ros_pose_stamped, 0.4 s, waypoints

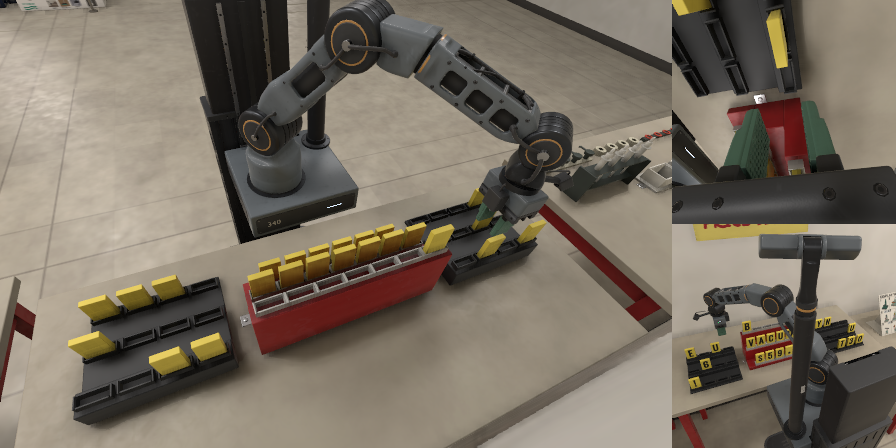R 487 320 189, 0 -1 -100, 100 -3 0, 32. Base. Camera 730 -173 658, -57 32 -76, 42 91 6
pose: {position: {x: 0.4867, y: 0.3198, z: 0.1890}, orientation: {x: 0.719, y: 0.695, z: -0.001, w: 0.003}}
gripper: {position: 0.0321}
base: {forward: 0.0000, left: 0.0000, turn_left: 0.000}

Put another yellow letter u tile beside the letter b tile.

pose: {position: {x: 0.4909, y: 0.3641, z: 0.1393}, orientation: {x: 0.719, y: 0.695, z: 0.002, w: 0.001}}
